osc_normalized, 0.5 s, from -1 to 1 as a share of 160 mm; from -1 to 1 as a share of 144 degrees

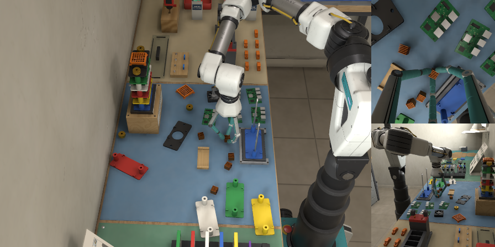R 363 -162 18, 0 0 -100, -100 -9 0, 15, tips 0 -11 198, 12 6 199, -15 7 199. Base. Camera 435 868 1283, 5 -65 -76, -100 -4 -2

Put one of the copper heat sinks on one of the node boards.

[-0.032, -0.346, 0.181, -0.005, 0.007, 0.011, 1.00, 0.000, 0.000, 0.000, 0.000, 0.000, 0.000, 0.000, 0.000, 0.000, 0.000, 0.000, 0.000]
